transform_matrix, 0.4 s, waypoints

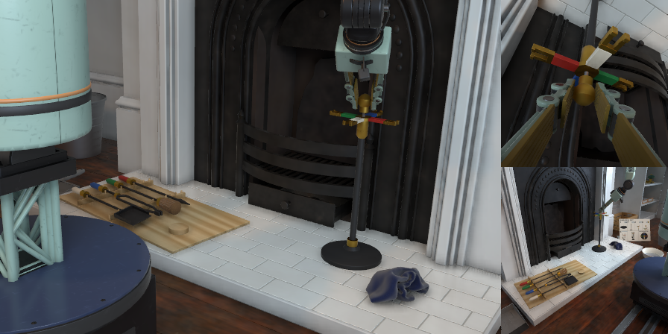R 828 -308 501, 67 23 -71, -33 94 -1, 34. Base. Camera -618 -953 794, 79 54 -30, 58 -82 3
matrix: -0.664 -0.333 0.669 0.828 -0.241 0.943 0.230 -0.308 -0.708 -0.008 -0.706 0.501; gripper: 0.034
base: 0.000 0.000 0.000

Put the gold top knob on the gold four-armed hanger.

matrix: -0.663 -0.333 0.670 0.829 -0.240 0.943 0.231 -0.310 -0.709 -0.008 -0.705 0.499; gripper: 0.001
